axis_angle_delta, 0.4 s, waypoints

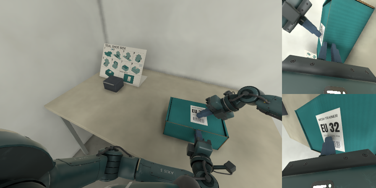R 557 -119 128, 9 57 -82, 4 -82 -57, 0. L 462 -115 98, 98 0 -21, -21 -1 -98, 14. Base. Head 19 39. Camera 110 29 562, 73 26 -63, 33 -94 0

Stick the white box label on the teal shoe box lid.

right position: -1.9 0.0 -0.6; rotation: -0.18 0.53 0.83 1.5; gripper: 0.1
left position: 0.3 0.1 0.0; rotation: 0.42 -0.78 -0.46 0.2; gripper: 1.4
base: 0.0 0.0 0.0
